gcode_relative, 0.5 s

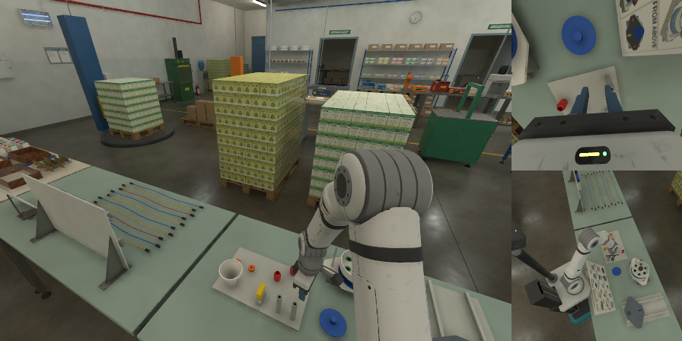R 476 71 137, 0 0 -100, -89 45 0, 30. Base. Camera 14 165 838, 87 14 -48, 16 -99 0

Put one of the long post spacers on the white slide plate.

G91 G1 X-19.2 Y26.1 Z-16.6 A0.2 B-0.1 C7.9 S30.2
